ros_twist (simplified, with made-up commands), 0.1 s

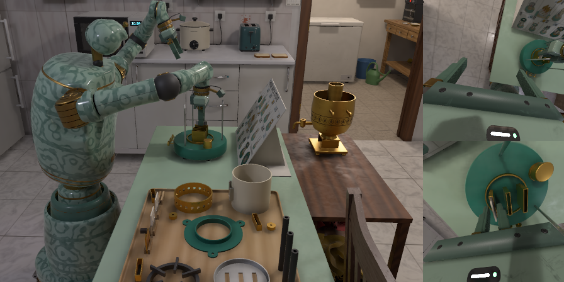R 529 69 119, -1 0 -100, -12 -99 0, 16. L 415 342 346, 42 0 -91, -1 -100 0, 110. Base. Camera 593 -1443 705, -1 91 -41, 100 2 1

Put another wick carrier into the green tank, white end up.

right_twist: {linear: {x: 0.000, y: 0.000, z: 0.000}, angular: {x: 0.00, y: 0.00, z: 0.00}}
right_gripper: {position: 0.016}
left_twist: {linear: {x: 0.000, y: 0.000, z: 0.000}, angular: {x: 0.00, y: 0.00, z: 0.00}}
left_gripper: {position: 0.110}
cmd_vel: {linear: {x: 0.000, y: 0.000}, angular: {z: 0.00}}
